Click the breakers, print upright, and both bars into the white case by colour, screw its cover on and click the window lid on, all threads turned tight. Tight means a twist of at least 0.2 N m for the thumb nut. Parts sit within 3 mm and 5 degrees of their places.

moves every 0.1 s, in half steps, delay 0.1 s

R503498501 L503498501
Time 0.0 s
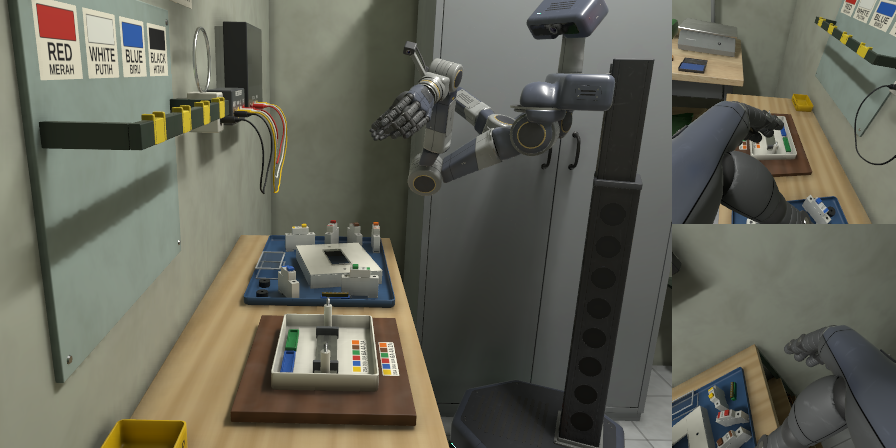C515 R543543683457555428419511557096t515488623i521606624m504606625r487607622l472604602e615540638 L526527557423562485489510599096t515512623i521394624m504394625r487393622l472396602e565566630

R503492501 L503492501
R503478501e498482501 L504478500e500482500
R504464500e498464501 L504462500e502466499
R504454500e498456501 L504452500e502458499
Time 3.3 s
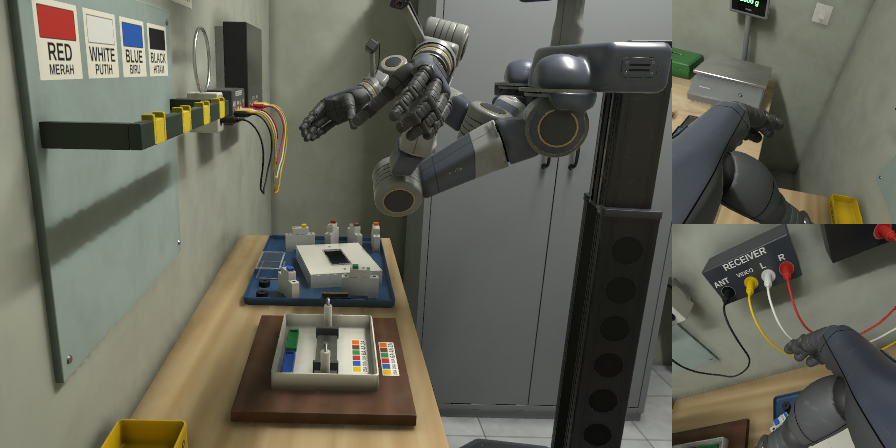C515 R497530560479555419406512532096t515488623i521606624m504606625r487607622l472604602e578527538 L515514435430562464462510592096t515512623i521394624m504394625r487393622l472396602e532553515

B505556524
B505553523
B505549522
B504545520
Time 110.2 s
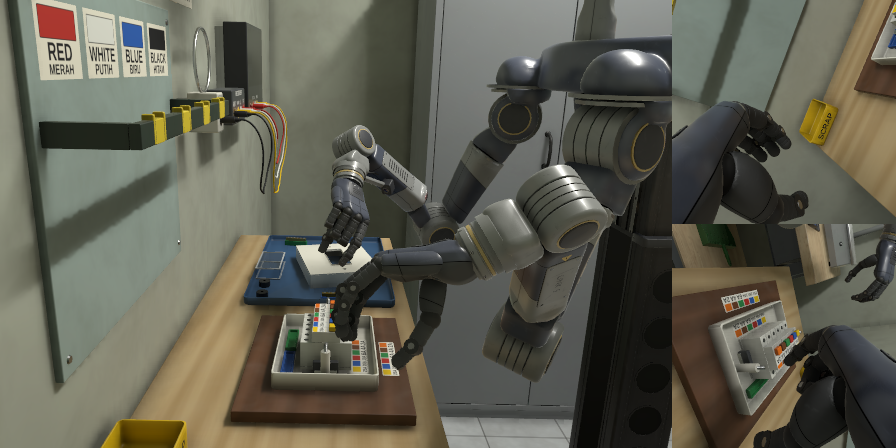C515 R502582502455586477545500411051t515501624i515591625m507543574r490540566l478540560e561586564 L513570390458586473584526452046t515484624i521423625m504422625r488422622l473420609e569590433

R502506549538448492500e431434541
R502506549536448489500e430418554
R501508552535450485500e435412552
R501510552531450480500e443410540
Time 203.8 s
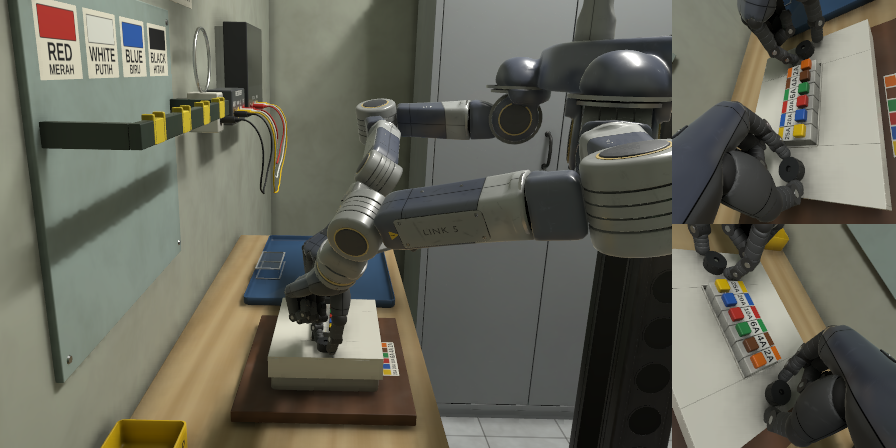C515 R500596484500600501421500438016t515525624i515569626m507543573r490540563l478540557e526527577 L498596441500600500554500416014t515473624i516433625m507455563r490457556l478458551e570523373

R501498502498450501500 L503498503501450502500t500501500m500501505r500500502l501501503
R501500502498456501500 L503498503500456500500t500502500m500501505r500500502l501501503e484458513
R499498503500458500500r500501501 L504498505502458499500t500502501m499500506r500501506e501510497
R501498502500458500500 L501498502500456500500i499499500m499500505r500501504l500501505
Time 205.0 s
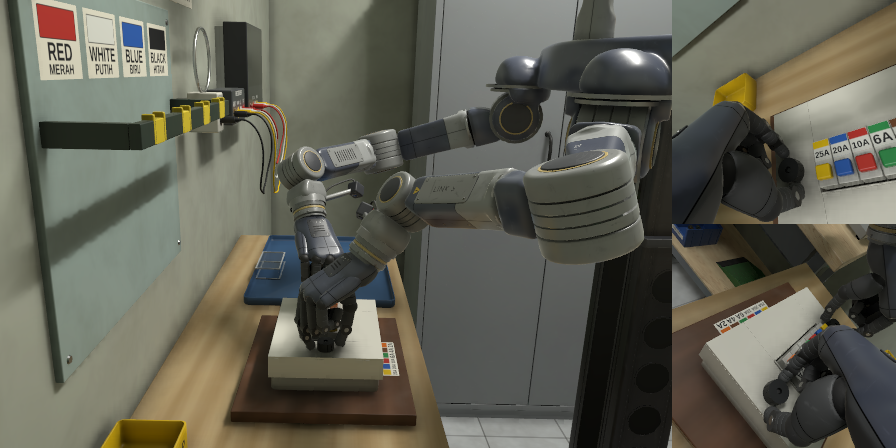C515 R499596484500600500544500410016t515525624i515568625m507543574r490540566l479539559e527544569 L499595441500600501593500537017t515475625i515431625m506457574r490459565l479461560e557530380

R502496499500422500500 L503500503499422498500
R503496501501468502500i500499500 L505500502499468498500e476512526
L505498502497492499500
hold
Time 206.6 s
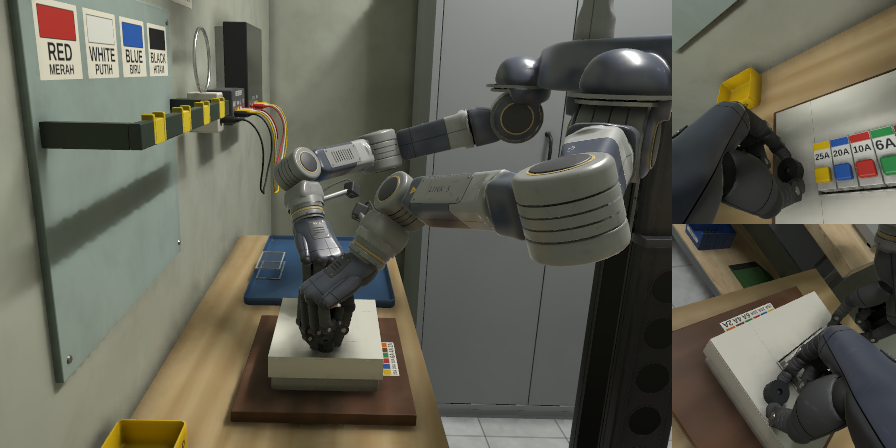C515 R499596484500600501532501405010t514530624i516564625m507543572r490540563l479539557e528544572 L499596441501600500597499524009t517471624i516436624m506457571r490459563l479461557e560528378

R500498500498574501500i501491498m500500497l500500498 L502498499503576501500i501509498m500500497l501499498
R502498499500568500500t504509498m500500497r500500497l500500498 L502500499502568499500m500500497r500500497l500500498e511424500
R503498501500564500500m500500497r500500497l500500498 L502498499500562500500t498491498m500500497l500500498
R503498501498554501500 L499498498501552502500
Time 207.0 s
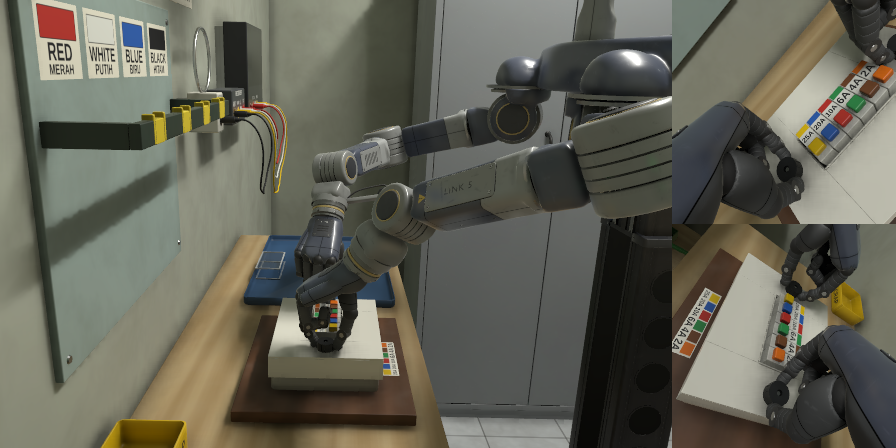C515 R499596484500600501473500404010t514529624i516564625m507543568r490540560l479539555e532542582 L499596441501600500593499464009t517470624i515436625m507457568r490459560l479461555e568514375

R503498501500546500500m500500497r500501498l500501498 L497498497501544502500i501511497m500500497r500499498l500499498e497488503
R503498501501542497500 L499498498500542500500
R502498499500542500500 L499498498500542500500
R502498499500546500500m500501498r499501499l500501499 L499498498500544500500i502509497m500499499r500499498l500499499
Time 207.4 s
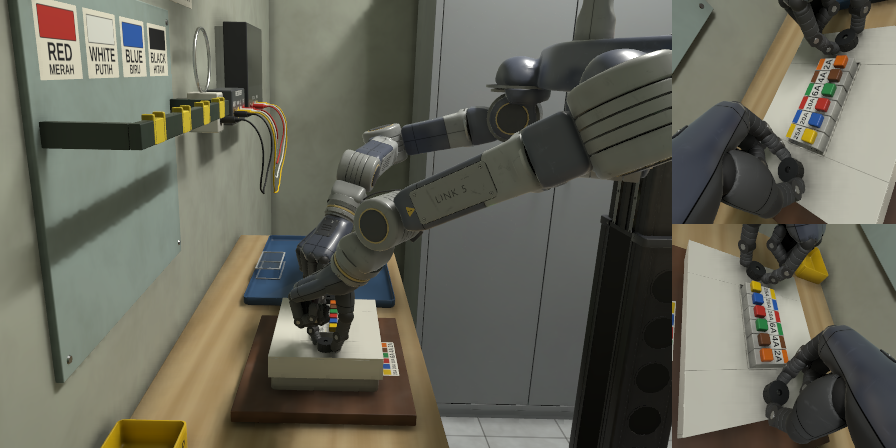C515 R499596484500600500440500420009t515530624i515564625m507544565r491541558l479540552e532542582 L499596441500600499574499433009t517471624i515436625m507457564r490459558l479460552e568509375

R502498499500560500500 L499498498500560500500
R502498499500574500500 L499498498502576499500e480576509
R502498499500586500500r500501499 L499498498502586499500
R502498499500600500500e482522408 L500498500501600502500e433538536
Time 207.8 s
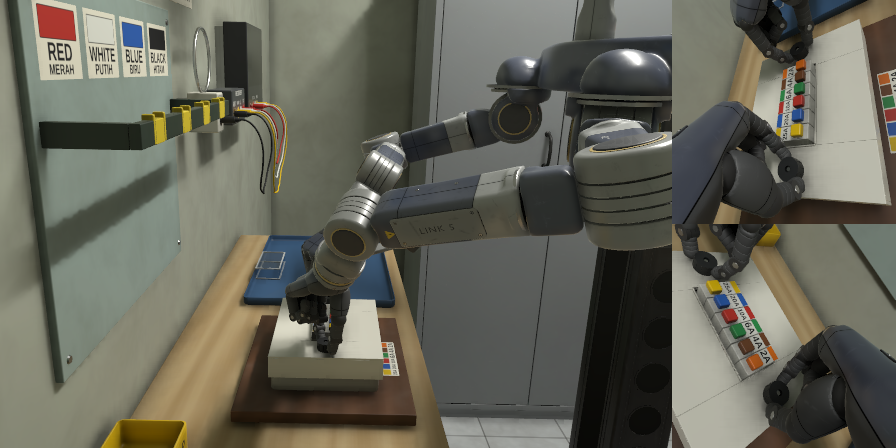C515 R499596484500600500411500454010t514529624i515564625m507545563r490542557l478541551e530547575 L499596441501600499538499407010t517470624i516436625m507456563r490458556l478459551e568525374

R501498497500610500500 L500498500500610500500
R499498498502612499500e491518384 L500498500502612499500e403506564
R502498499502608499500 L501498502502608499500t496492498m500499499r499499500l500499500
R502498499502600499500t505511497i501493497r500501499e498494405 L499498503500600500500e419490570
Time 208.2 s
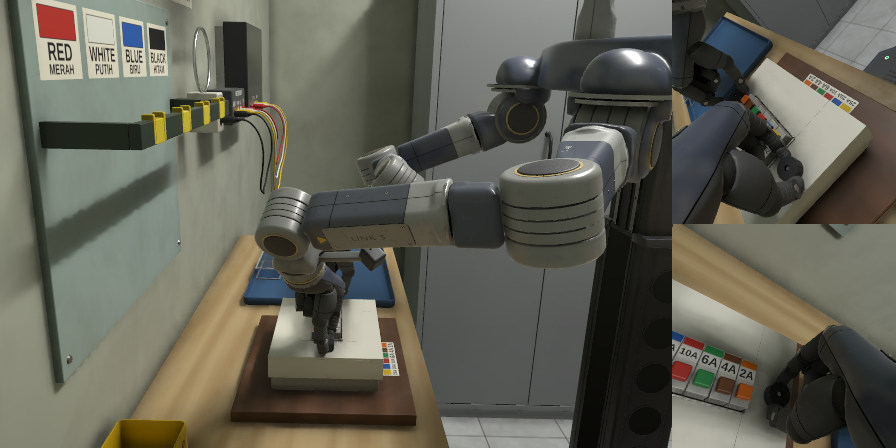C515 R499596484500600499405501532010t513529624i515563625m507545563r490542556l478541551e528552554 L499596441500600500461500408009t517469624i516435625m507456563r490458556l478459551e551531384

R502498499502590499500e482442423 L499498503497592499500
R502496499501560502500e481436451 L499496503497560499500
R500496500500524500500 L500496504500524500500
hold
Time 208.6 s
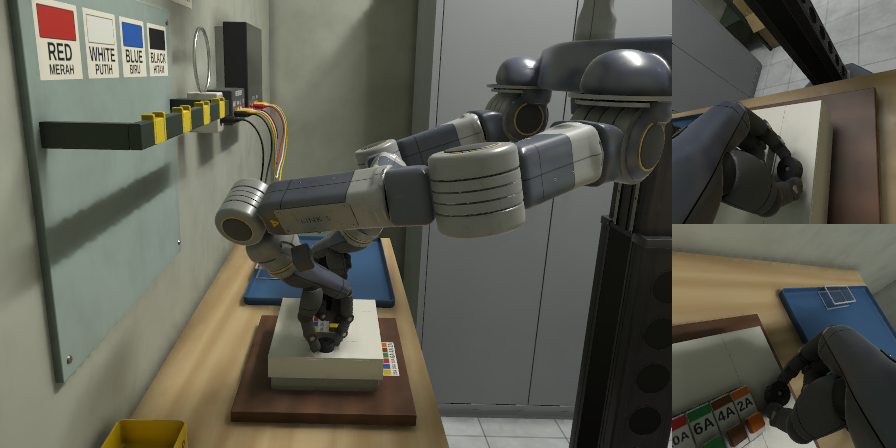C515 R499596484499600500442500582010t514530624i515564625m507545563r490543556l478541551e525545538 L499596441500600500414500449010t515469624i516435625m507455562r490457556l478458551e538528396

hold
R500496500500500500500 Lt499492498i501512497
Le498520505
Le502530504
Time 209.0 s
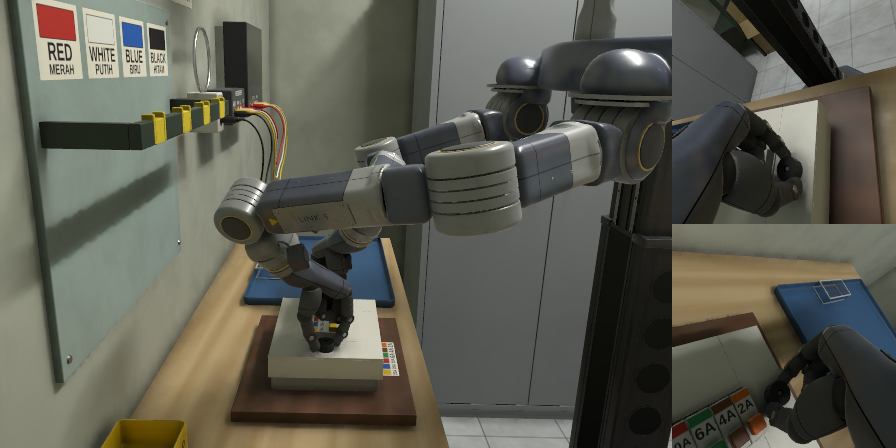C515 R500596484500600500444500583010t514530624i515565625m507545563r490543556l478541551e525545537 L499596441500600500413500451010t515469624i516435625m507455562r490457556l478458551e538528397

Rt503507499i501493499 Lt500494498i501509498e502526504
R498496501499496498500t501502500i500497500e496492502 L502498504500496500500t500498499i501503499
R498498501499490498500t500499500i500501500e492480508 L502498504500490500500t500501500i500499500
R501498502499480498500t500498500i500502500e490472513 L500498504500480500500t500502500i500498500e505498491
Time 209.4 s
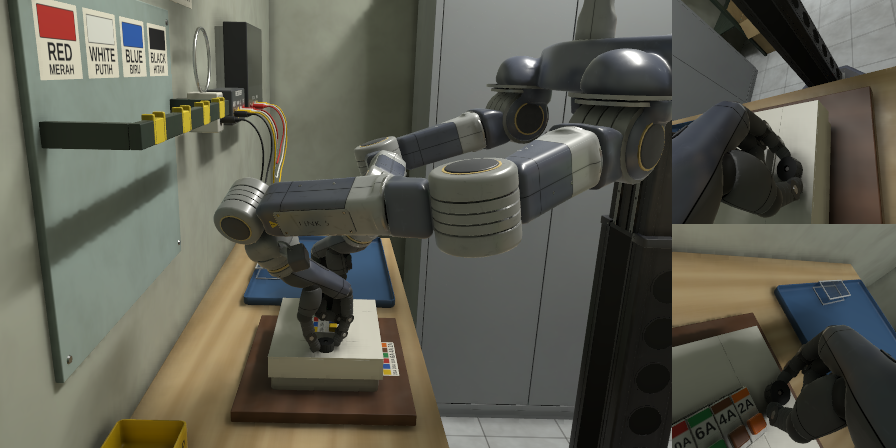C515 R499596484500600500443500582010t514530624i515565625m507545563r490543556l478541551e525544538 L499596441500600500413500450010t515470624i515435625m507455562r490457556l478458551e539533396

R501498502500466500500e487464525 L501498502500468500500t500503500i500497500
R501500502500436500500e485456550 L503498501500436500500
R503500503499406498500i500499500 L503500503500404500500
R504498505501392497500 L503498503500390500500
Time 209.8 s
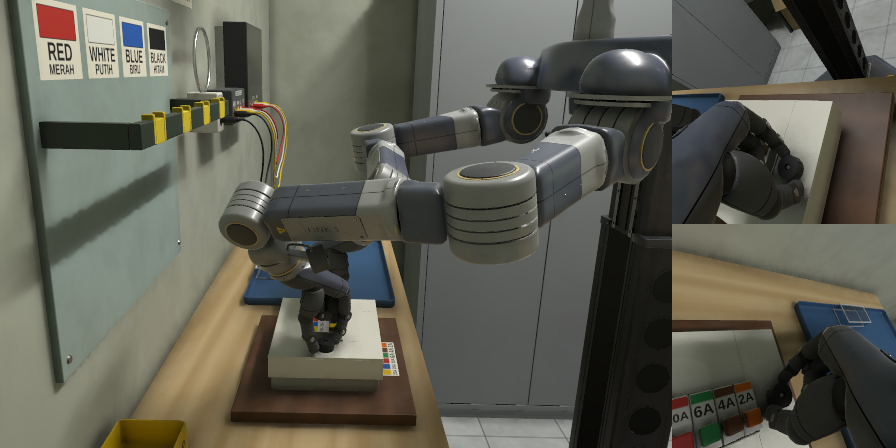C515 R499596483499600500421500562014t514527624i515567625m507545563r490543556l478541551e522536544 L498596441500600500432500427015t515473624i516431625m507455562r490457556l478458551e544534391

R504498505500388500500 L503498503500388500500t500501500m500500501
R502498504500388500500e514476607 L502498504500388500500e591508449
R500500504500392500500e520472596 L498498505500392500500
R499500503497406499500i500500499 L495498504501406502500i498497500
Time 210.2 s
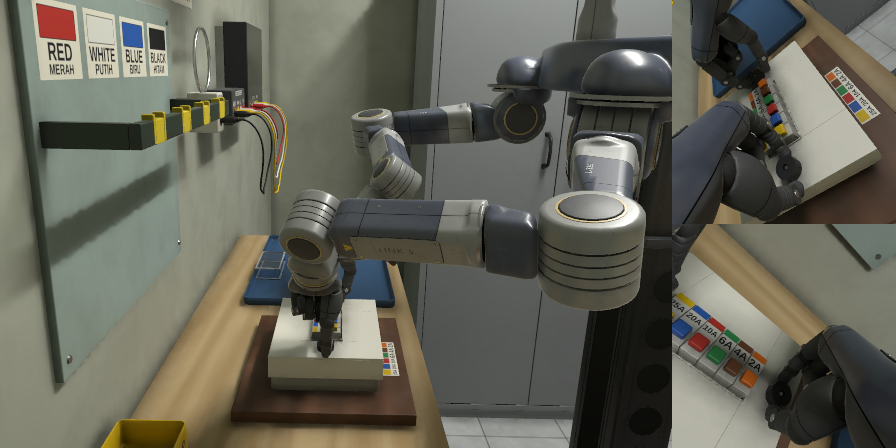C515 R500596483500600501402500483013t514527624i515566625m507545563r490543556l478541551e523531566 L499596441501600500509500400015t515474624i517433625m507455563r490457556l478458551e564538378

R501498502497422499500e516470552 L499500503501424502500t500501500i499500500m500501502r500501502l500501501
R503498501498432501500 L503500501500432500500m500501505l501502503e518454486
R502498499498436501500 L504498498500434500500t500501500m500501507r500502506l500501502
R501498502499440498500 L504498500500438500500m500500506l501501505
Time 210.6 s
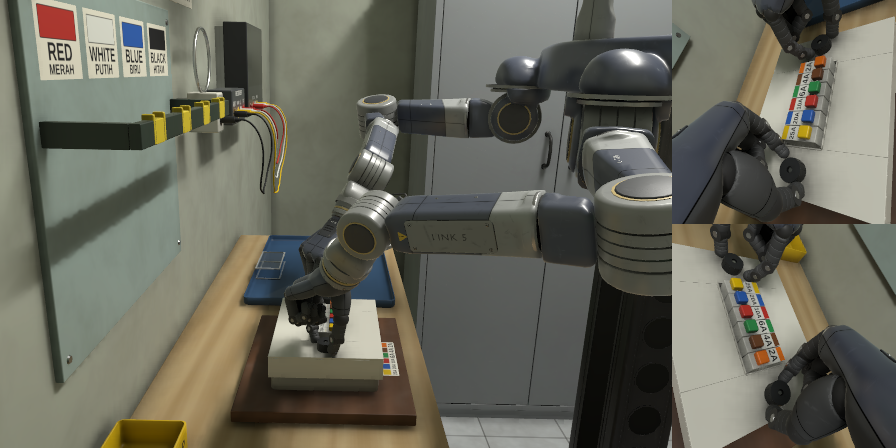C515 R499596484500600501431501428013t514527624i515567624m507545563r490543556l478541551e527524579 L498596441500600500566500425016t515475624i515431625m507456565r490458558l478459552e574531373

R499498503500442500500 L504498505500442500500m500500502
R498498501498440501500t500499500m500500502r500499501l500499501 L502498504500442500500m500500502r500500502l501501504
R500498500498436501500t500498500i500501501m500499505r500499502l500499503e507568501 L501500502500436500500m500500502r500500502l501501503e484538509
R502498499498434501500e508592488 L498498501500432500500r500500502l500500502
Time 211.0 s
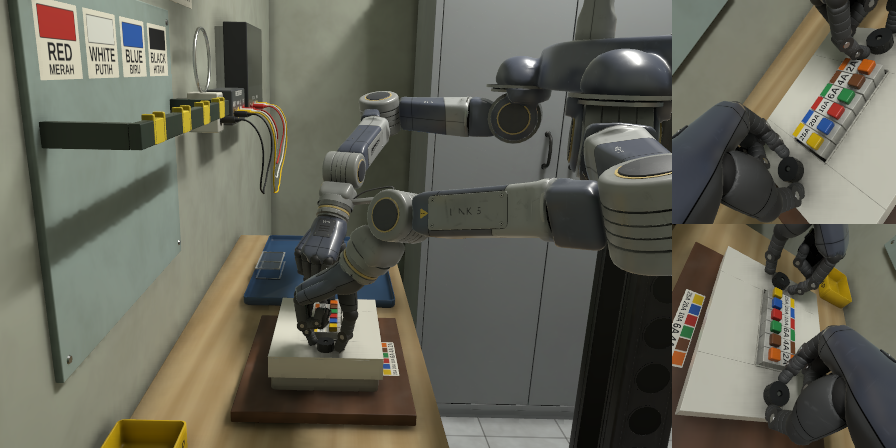C515 R499596484500600501470501405014t514527624i515567624m507544563r490543556l478541551e528525581 L499596441500600500592500461016t515475624i515431625m507456570r490460563l479460557e574529372

R504498500500432500500m500500502r500499502e506594469 L498496501498432501500m499500502r500500502l500500501
R503500503500420500500t501500500m500500501l501500501e497574443 L500498500498420501500r500500502l500500501
R507502501502400499500r500500502 L502500499500402500500m500500502
R508504499503388501500 L503500501500392500500e409558572
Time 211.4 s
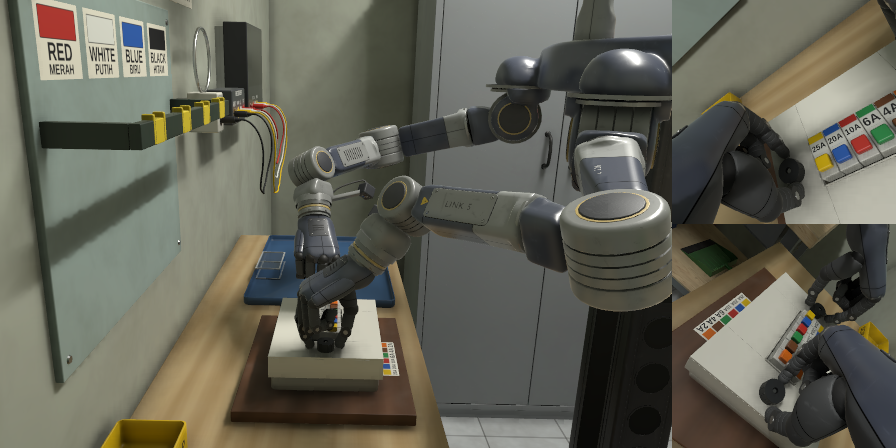C515 R498596484500600500523500403015t514525624i515566625m507544567r490541558l478540554e529543575 L498596441500600500599500516016t515475624i515431625m506456573r490460565l478461559e566539377

R504500498501388502500r500500501 L502500499499388498500m500500501
R503496501500418500500i500501500m500500502r500500502l500499501 L503500501497416499500
R503496501500462500500l500500502 L505500502497464499500
R503498503t500499500r500499503l500500502
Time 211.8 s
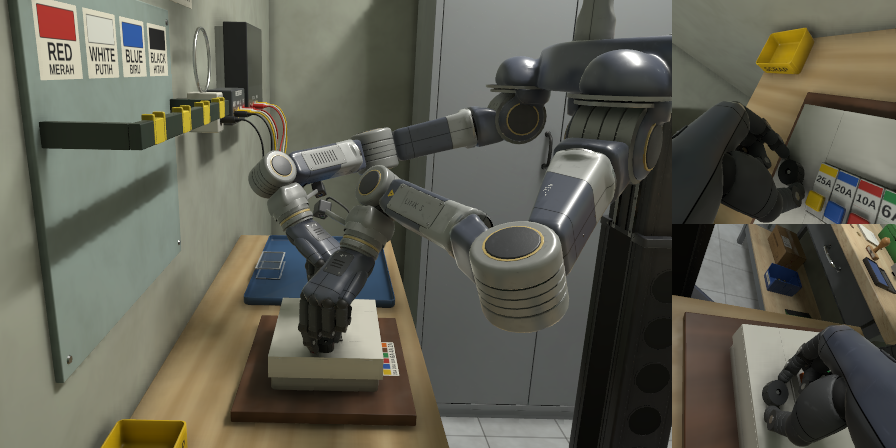C515 R499596483501600500584499445015t515526624i515568625m507543568r490541560l479540555e523541553 L498596441499600501561500579017t515475624i515431625m506456574r490460566l479461560e550551392

Rm499500502r500498503l500500502 L503498503499498498500
Rm499501503r500499503
Rm499500505r500500503l501499503 L501500502i500499500
R501500502500504500500t501504500i500495500m500500504 L501500502500504500500t500495500i500504500
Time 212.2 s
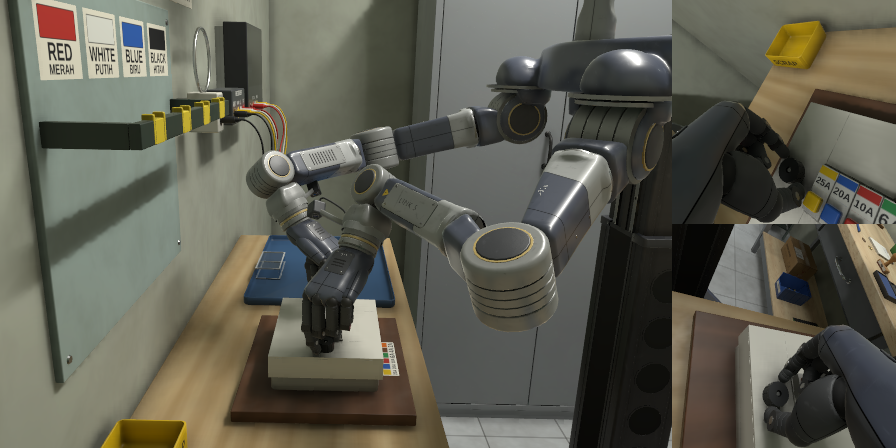C515 R499596484500600500586500449016t514525624i515569625m506543571r490540564l478540557e523540552 L499596441500600500558500581017t515475624i515431625m506456574r490460566l479461560e549552394

R503498501500506500500 L503500501500508500500e501490493
R503498501501514502500i500495500 L503498501500514500500
R503498503501526502500t500499500i500499499e501500528 L503498501500524500500t500499500i500499500
R502500504500552500500t501503499i501495498m500500499r500500499l500500499 L503498501500552500500t500495499i500503499m500500499r500500499l500500499
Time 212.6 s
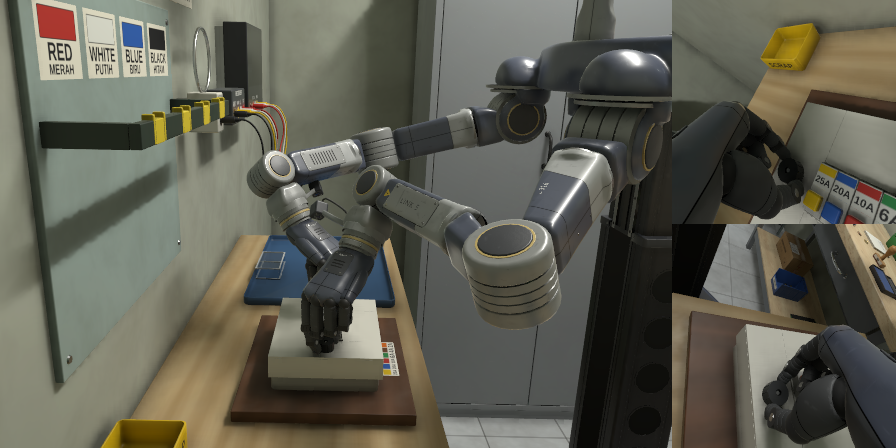C515 R499596483500600500583500444012t515528624i515565626m506543574r490540566l479539560e523541553 L499596441500600500563500578012t515473625i515434625m506456574r490460566l479461560e550550392

R502500504500584500500t501508498i501491497m500500497r500500497l500500497 L502498499500586500500t500492498i501507498m500500497r500500497l501500497e565460435
R501498502498602501500t501510498i501489498 L502498499501602502500t500491497i501508498
R501498502498602501500i501490498m500500497r500500497l501500497e531508587 L503498501501602502500t499490497m500500497r500500497l501499497e582446438
R501498502498594501500i502490497m500500497r500500497l501501498 L502498499501594502500t499490497i501508498m500500497r500500497l501500497
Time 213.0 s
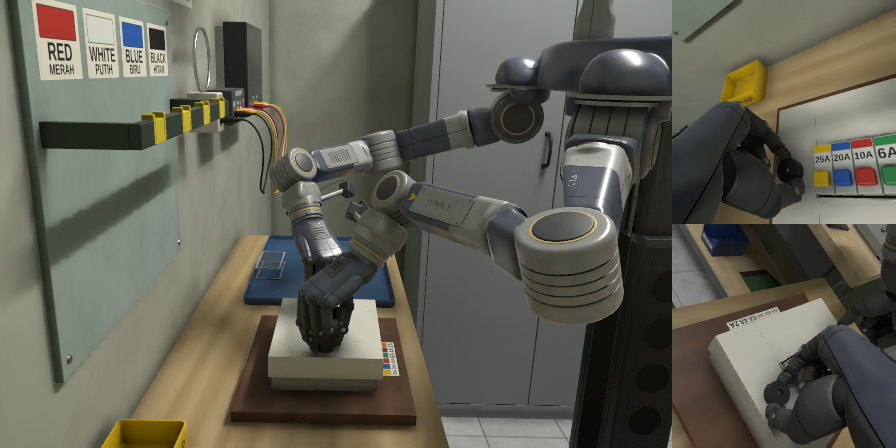C515 R499596484500600501539501408010t515529624i515564625m506543572r490540563l479539557e528545570 L499596441501600500595499531010t517471624i516436624m506456572r490460564l479461558e562543380

R501498502500584500500t502510498m500500497l501501498 L502498499501584502500i501509498m500500497l501500498
R501498502500576500500t502506499i500493498m500500497r500500497l500500498 L502498499500576500500m500500497r500500497l500500498e522426480
R503498501500570500500m500500497l500500498e507498517 L502498499502570499500m500500497l500500498e500414489
R503498501500564500500t502503499i500496499m500500497r499501497l500500498 L500498500502564499500t498491498m500500497r500499497l500500498
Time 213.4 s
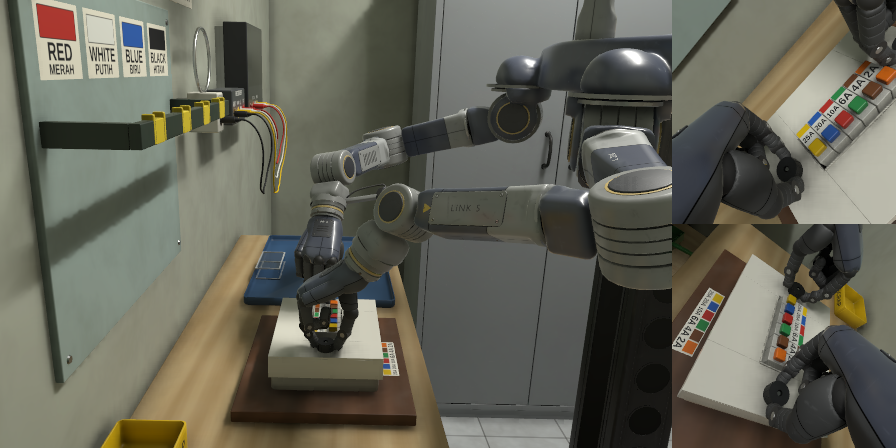C515 R499596484500600501475501403010t514529624i516564625m506543568r491540560l479540555e532542582 L499596441501600499594499467009t517470624i515435625m506456568r490460561l479461555e572529373

R503498501500560500500m500501498r499501499l500501499 L499498498501558502500
R503498501500558500500r499502500 L499498498501558502500m500500497r500499498l500499498
R503498501500562500500e494514476 L499498498500562500500e491536504
R502498499500572500500t502504499i501494499m500500501l500500501 L498498501502572499500
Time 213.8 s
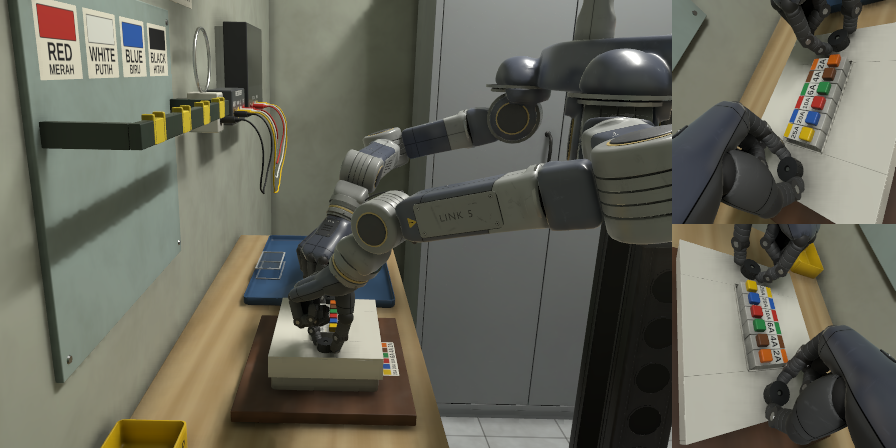C515 R499596484500600500434500425011t514529624i515565625m507544566r490541559l479541553e532545581 L499596441500600499569499428009t517470624i515435625m506456565r490459558l479460552e572523373

R500500500500580500500t502505499i501493498m499500500 L498498501502580499500i502510497m500499499r500499499l500499499e466550517
R500500500500592500500t502507499i501492498m500500499r500501498l500501499e481522425 L500498500501590502500
R501498502500604500500t502508498i501491497m500501498 L498498501500604500500
R501498502501610502500t502510498m500501498r500501498l500501498e487518390 L498498501500612500500r499499499l500499500e405510557
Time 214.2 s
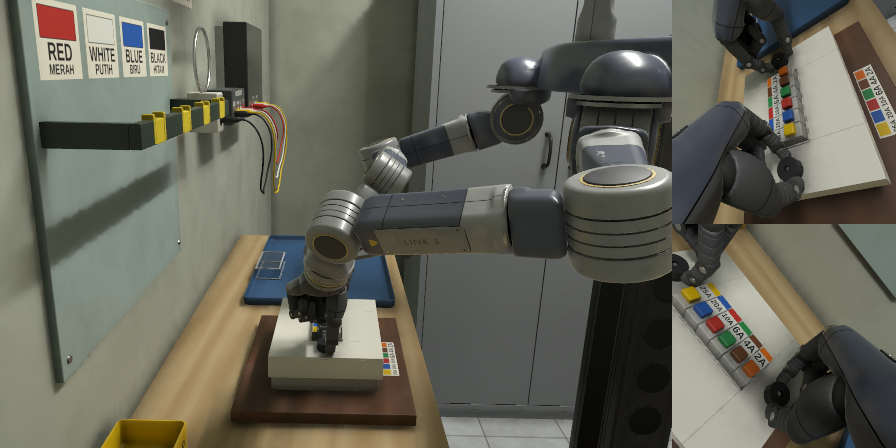C515 R499596484501600500403501476011t515528624i516564625m506544566r490542559l478541553e529549570 L499596441500600499516499401009t517470624i516435625m506455563r490458556l478459551e565532376

R502498499503612501500i501490497r500500498 L501498502502612499500
R502498499502608499500i501491498m500500499e501512393 L501498502500608500500e408488570
R503500501502600499500t504511497r500500499e492472412 L501498502500600500500t497493498i501511497r500499500
R503498501500582500500e479434433 L502496504499584498500
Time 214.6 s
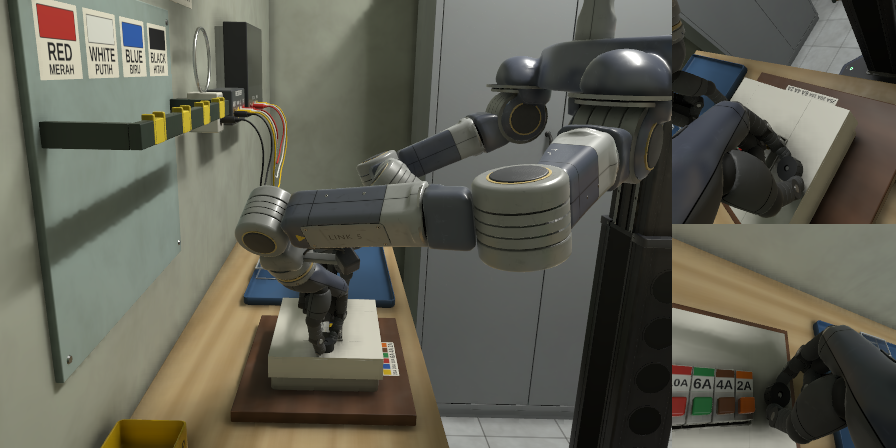C515 R499596484500600500417500555011t513529624i516563625m506545564r490543556l478542551e528554546 L499596441500600500438500421009t517469624i516435625m506455563r489457556l478458551e546532389

R503498501500546500500e484446468 L502496504499548498500
hold
L502496504498502501500
Rt503506499i501492498m500500499
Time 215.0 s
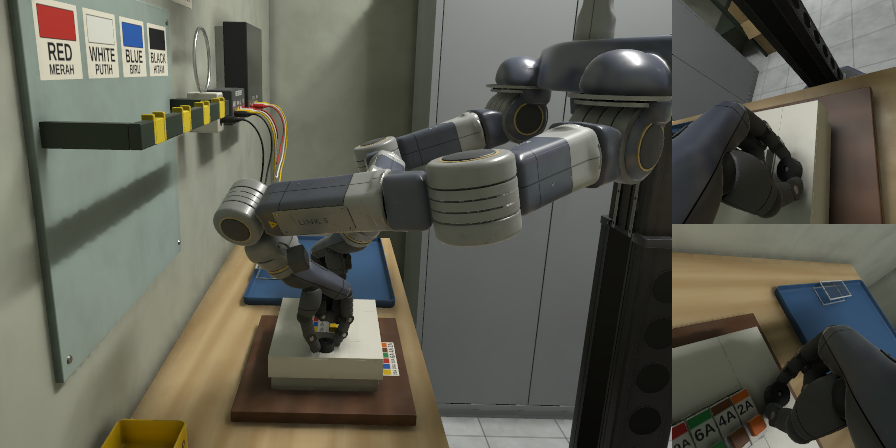C515 R499596484499600500444500583010t514529624i516564625m506545563r490543556l478542551e525544538 L499596441500600501413501451010t516470624i515435625m506455563r490457556l478458551e539530396

Rt502504499i500496499 Lt499495498i501507498
R502498499500496500500t500501500i500499500m500500501 L502498504500496500500t500499500i500502500
R503498501500490500500t500499500i500501500m500500501e494484507 L501498502500488500500t500501500i500499500
R503500501500480500500t500498500i500502500e489470516 L501498502500478500500t500502500i500498500
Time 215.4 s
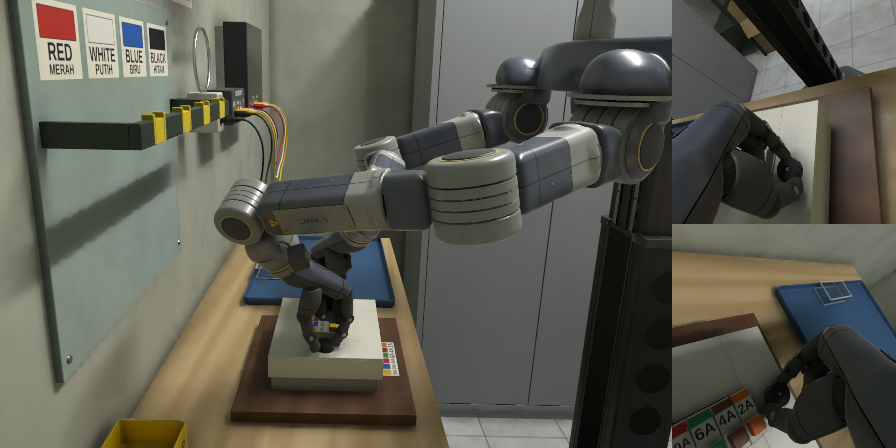C515 R499596484500600500443500582011t514529624i515565626m506545563r490543556l478542551e525544538 L499596441500600500413500450010t516470624i515435625m506455563r490457556l478458551e539530396

R501500502500464500500t500497500i500502500e486460528 L502498504500462500500t500502500i500498500
R501500502499438498500e486460548 L502498504500430500500
R502500504499418498500i500502500m500500501r500499501l500499501 L503500501500402500500i500499500
R504500505500410500500 L504498500500390500500t500502500m500501503r500502502l500501502e585516435
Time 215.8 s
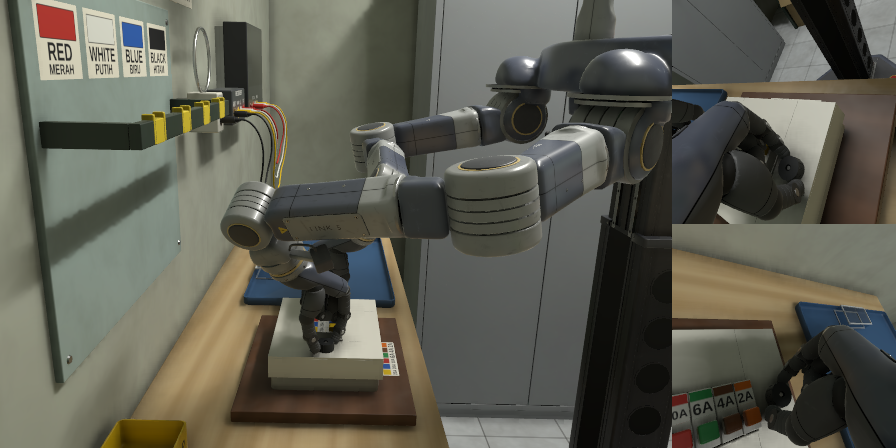C515 R499596483500600500421500561015t514526624i515567626m506545563r490543556l478542551e522536544 L498596441500600500434500425014t516472624i515432625m506455563r490457556l478458551e544532390

R503500503500408500500 L503498501499388503500m500501504r500502503l501502502e591502439
R503500501500408500500 L499498503501388502500e587490449
R501498502497414499500 L497498503501394502500l500500502
R499498503497430499500 L497500503500412500500l500500501e548462475
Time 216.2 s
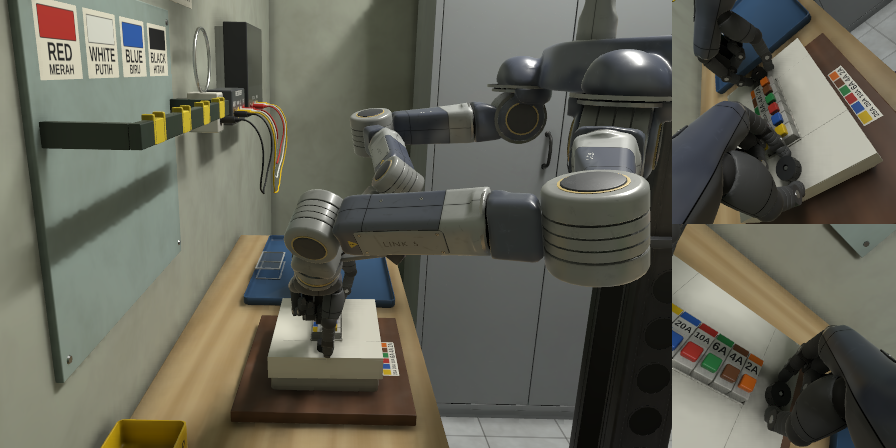C515 R500596483500600501400500495016t514526624i515569626m506545564r490542557l478541552e523531562 L499596441500600500513500401015t516474624i516432625m506456566r490459559l478460553e564532377

R499500503498444501500 L500500504500430500500e519438488
R501500502500450500500 L503498501500436500500m500500502r500500502l501500502e501420497
R503498501500454500500 L502498499501442502500t500501500
R503498501500460500500i501500500 L503498501501452502500t499501500m500500502e474420520
